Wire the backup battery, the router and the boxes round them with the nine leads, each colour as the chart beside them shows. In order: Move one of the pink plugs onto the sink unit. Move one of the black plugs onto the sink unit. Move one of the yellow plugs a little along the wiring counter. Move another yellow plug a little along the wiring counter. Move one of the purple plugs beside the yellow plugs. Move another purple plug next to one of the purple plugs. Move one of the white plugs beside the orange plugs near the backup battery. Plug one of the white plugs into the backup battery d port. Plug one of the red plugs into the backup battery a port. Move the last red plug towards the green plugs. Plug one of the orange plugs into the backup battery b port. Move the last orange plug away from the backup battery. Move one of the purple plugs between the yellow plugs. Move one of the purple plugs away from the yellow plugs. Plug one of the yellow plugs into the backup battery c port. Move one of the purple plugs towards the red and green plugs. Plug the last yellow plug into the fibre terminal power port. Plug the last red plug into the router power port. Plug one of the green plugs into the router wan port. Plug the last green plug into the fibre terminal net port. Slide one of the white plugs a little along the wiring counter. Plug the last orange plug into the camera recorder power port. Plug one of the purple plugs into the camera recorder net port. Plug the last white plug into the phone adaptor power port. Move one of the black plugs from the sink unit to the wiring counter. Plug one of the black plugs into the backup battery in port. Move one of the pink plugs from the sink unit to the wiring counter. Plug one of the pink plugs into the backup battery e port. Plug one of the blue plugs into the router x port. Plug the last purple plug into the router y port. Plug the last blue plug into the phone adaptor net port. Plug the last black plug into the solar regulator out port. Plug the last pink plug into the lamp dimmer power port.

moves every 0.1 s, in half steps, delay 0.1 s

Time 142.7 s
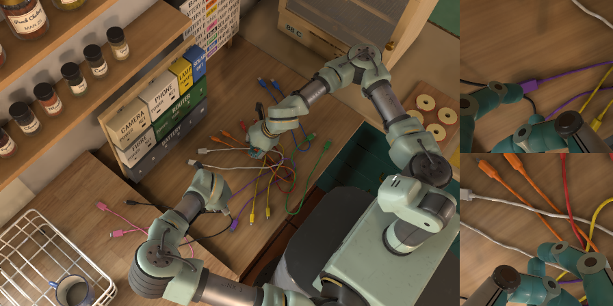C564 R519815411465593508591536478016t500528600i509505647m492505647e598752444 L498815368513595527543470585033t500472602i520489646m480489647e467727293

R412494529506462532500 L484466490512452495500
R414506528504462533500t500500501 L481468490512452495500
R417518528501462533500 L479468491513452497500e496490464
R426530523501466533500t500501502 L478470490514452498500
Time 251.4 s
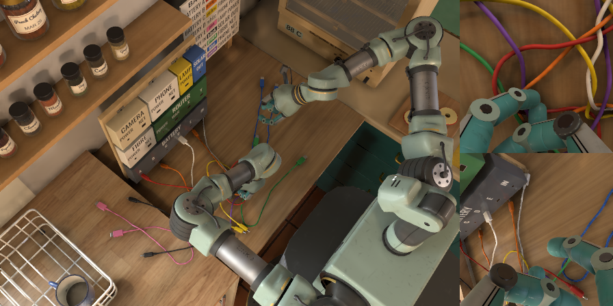C564 R530792431438577516575564481031t500528603i518510647m482511647e629726444 L515831382479598505405478524011t500473600i507499646m494498645e483749330

hold
L513498500t500499501
L527498501499500498500t500499502
L544500505t500499502
L552500506
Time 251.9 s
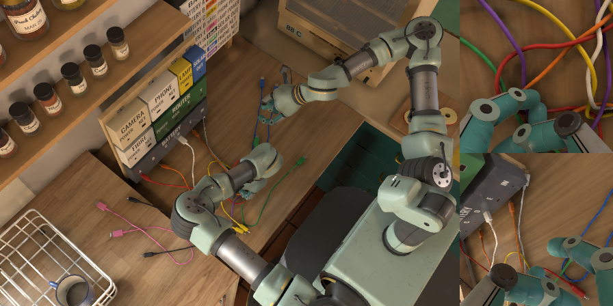C564 R529792431438577516575564481031t500528603i518510647m482511647e629726444 L518831383479598505405479524012t500472601i507500646m494498645e484750332

L553500507t500500499
L546500505t500501498
L531498503
L518498500
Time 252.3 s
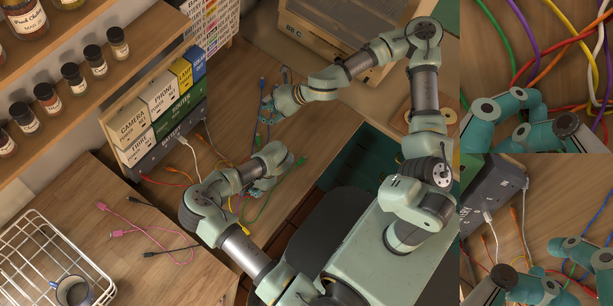C564 R530792431438577516575564481031t500528603i518510647m482511647e629726444 L525831384479598505405479524011t500472600i507502645m495499645e488750336

hold
hold
Lt500499501
Lt500499502
